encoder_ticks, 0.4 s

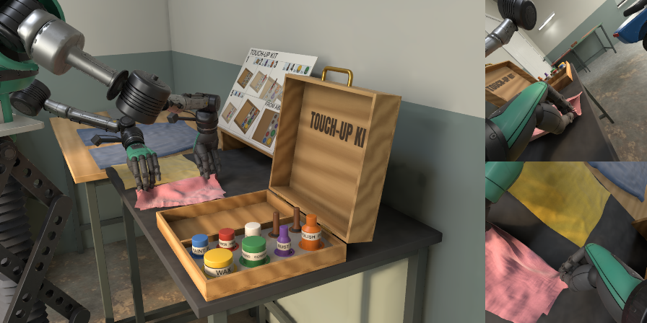R joints 39 46 -54 81 64 -71 -41, 457 -288 32, -17 -41 -90, 39 81 -44, 0, tips 16 43 123, 22 53 126, 3 48 125, -12 47 122, -27 49 109. L joints 39 5 -77 68 -75 49 95, 279 -208 33, -17 -41 -90, 35 83 -44, 0, tips 16 -38 123, 22 -52 126, 5 -51 125, -12 -47 122, -28 -88 110. Torso joints 384. Base. Camera -451 -1261 509, 70 64 -31, 66 -75 -3
2494,2576,1439,2965,2780,1244,1585,0,16,43,123,22,53,126,3,48,125,-12,47,122,-27,49,109,2489,2110,1177,2820,1195,2605,3131,0,16,-38,123,22,-52,126,5,-51,125,-12,-47,122,-28,-88,110,384,0,0,2048

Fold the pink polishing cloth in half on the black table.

2494,2574,1439,2963,2779,1245,1584,0,20,76,104,19,27,114,5,39,120,-12,47,122,-27,49,109,2489,2109,1177,2819,1195,2605,3131,0,20,-70,106,18,-26,113,5,-41,119,-12,-47,122,-28,-89,110,384,0,0,2048
